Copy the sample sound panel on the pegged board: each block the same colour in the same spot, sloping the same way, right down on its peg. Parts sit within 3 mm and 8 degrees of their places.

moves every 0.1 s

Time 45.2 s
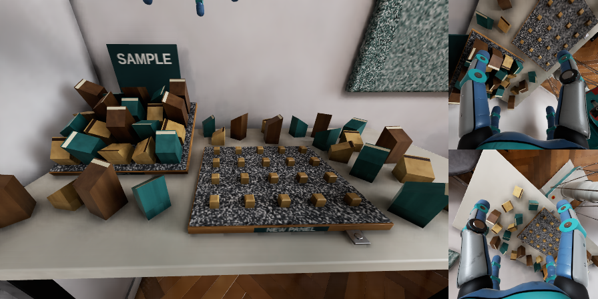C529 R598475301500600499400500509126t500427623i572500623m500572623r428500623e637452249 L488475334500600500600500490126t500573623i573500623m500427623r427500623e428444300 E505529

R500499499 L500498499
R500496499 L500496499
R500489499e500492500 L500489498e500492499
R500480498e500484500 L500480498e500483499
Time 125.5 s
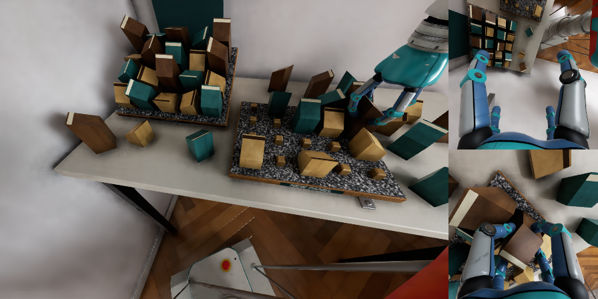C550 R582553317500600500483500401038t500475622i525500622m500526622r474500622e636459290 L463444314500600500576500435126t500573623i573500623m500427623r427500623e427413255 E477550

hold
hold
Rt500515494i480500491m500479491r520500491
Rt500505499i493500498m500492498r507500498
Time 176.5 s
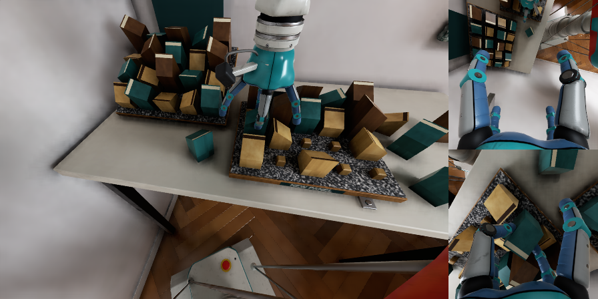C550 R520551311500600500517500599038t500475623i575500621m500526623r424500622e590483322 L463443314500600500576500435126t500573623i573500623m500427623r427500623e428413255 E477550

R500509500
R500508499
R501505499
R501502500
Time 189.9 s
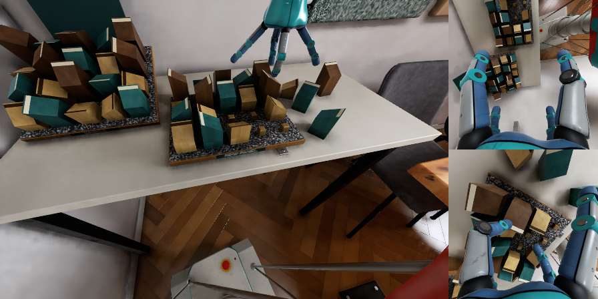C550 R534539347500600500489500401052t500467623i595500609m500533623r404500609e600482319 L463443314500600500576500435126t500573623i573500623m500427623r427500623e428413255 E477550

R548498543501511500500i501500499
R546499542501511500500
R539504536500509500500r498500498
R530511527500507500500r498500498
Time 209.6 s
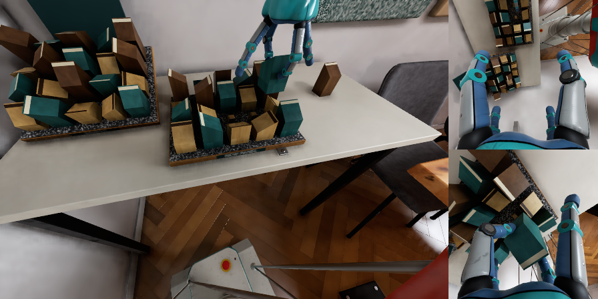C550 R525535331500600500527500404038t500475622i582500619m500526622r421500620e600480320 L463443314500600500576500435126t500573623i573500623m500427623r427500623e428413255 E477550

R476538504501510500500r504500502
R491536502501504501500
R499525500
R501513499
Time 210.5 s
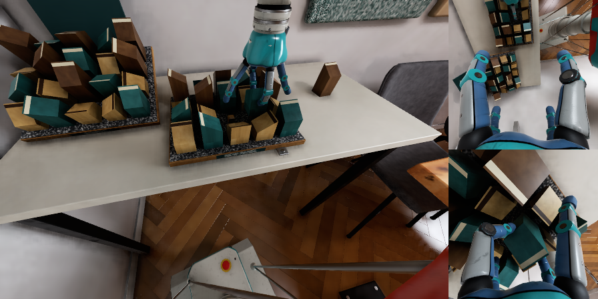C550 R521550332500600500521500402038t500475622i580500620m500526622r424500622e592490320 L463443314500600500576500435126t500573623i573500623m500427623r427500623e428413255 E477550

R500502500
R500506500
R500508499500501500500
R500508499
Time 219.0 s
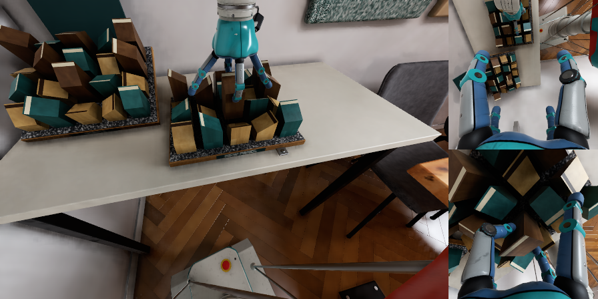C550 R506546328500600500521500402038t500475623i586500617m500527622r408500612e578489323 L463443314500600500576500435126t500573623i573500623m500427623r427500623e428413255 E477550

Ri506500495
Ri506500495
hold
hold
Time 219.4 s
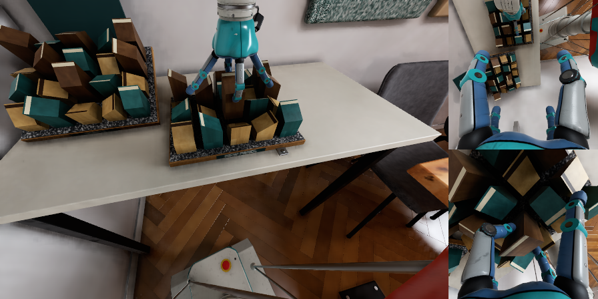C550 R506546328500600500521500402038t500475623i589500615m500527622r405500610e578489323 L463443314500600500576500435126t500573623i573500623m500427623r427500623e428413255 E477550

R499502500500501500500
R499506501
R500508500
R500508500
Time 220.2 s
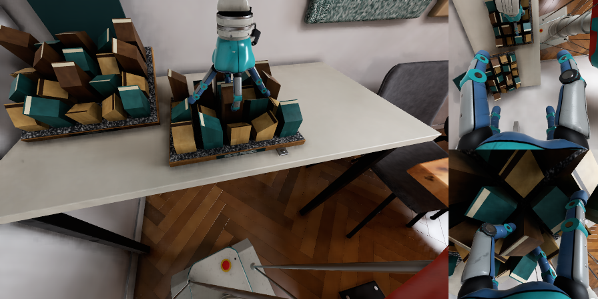C550 R506552329500600500520500402038t500475623i589500615m500527622r405500610e578492322 L463443314500600500576500435126t500573623i573500623m500427623r427500623e428413255 E477550

hold
R501500499i506500495r494500494
hold
Ri506500495
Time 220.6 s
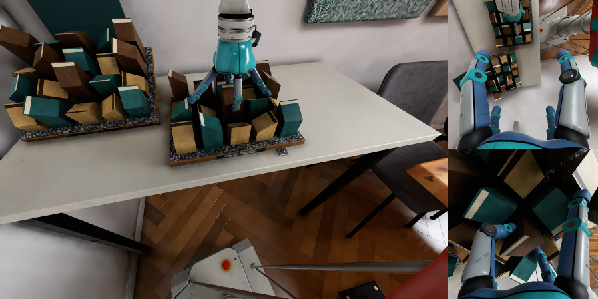C550 R506553329500600500520500402038t500475623i592500613m500527622r403500608e578492322 L463443314500600500576500435126t500573623i573500623m500427623r427500623e428413255 E477550

Ri506500495
Ri506500495
Rt500514494i504500497m500479491r498500499
Rt500505498i499500501m500492498r499500499
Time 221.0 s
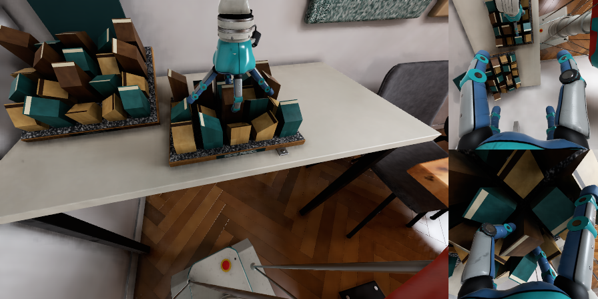C550 R506553329500600500520500402038t500475623i596500609m500527623r402500607e578492322 L463443314500600500576500435126t500573623i573500623m500427623r427500623e428413255 E477550

R499498499t500499500i497500503m500501500r501500500
R499497499t500498500m500502500r499500499
R500495500t500497500m500503500r498500498
R503485502t500496500m500503500r496500496
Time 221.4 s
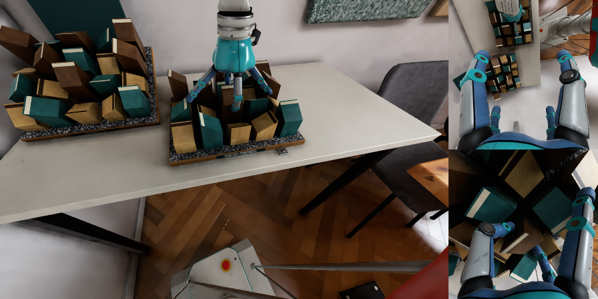C550 R506551329500600500520500402044t500472623i593500611m500530623r401500606e578492322 L463443314500600500576500435126t500573623i573500623m500427623r427500623e428413255 E477550

R507471505t500487500i501500499m500512500r499500499
R516454513t500480500i502500498m500519500r503500503
R525442521t500481500m500518500
R532436526i502500498m500513500
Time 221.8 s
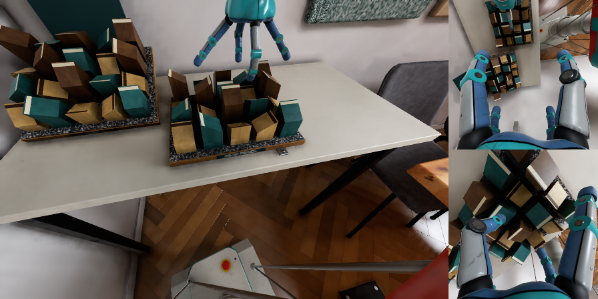C550 R514531336500600500520500402080t500453623i595500610m500546623r403500607e584482324 L463443314500600500576500435126t500573623i573500623m500427623r427500623e428413255 E477550

R534435528
R530439525t500498500i501500499
R524447520
R515471511
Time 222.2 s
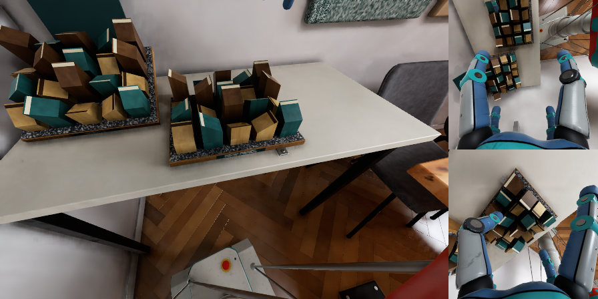C550 R526508347500600500520500402088t500450623i596500609m500550623r404500608e593467324 L463443314500600500576500435126t500573623i573500623m500427623r427500623e428413255 E477550

R507494504
R502504501
hold
hold
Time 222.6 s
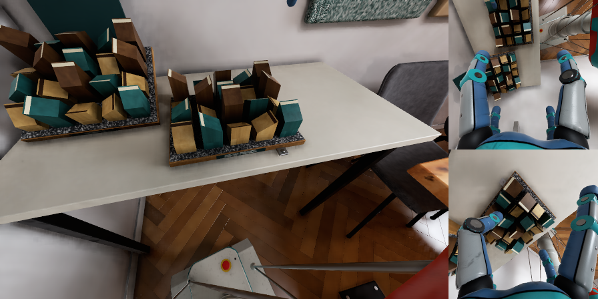C550 R526509347500600500520500402088t500450623i596500609m500551623r404500608e593467323 L463443314500600500576500435126t500573623i573500623m500427623r427500623e428413255 E477550

R500500499
hold
hold
hold
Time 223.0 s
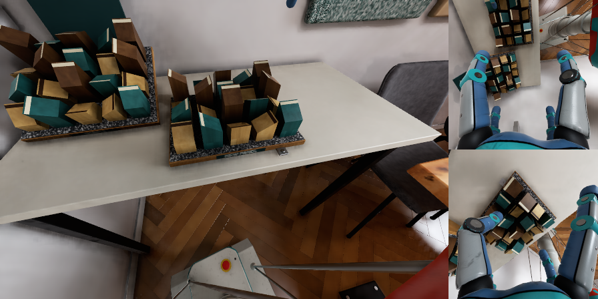C550 R526509347500600500520500402088t500450623i596500609m500551623r404500608e593467323 L463443314500600500576500435126t500573623i573500623m500427623r427500623e428413255 E477550

hold
hold
hold
hold
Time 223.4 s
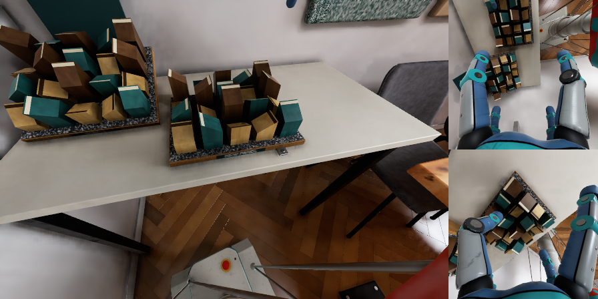C550 R526509347500600500520500402088t500450623i596500609m500551623r404500608e593467323 L463443314500600500576500435126t500573623i573500623m500427623r427500623e428413255 E477550

hold
hold
hold
hold
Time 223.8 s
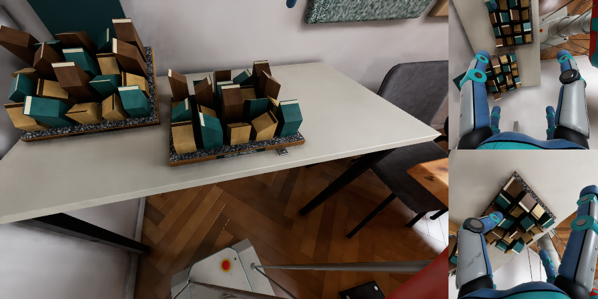C550 R526509347500600500520500402088t500450623i596500609m500551623r404500608e593467323 L463443314500600500576500435126t500573623i573500623m500427623r427500623e428413255 E477550

done
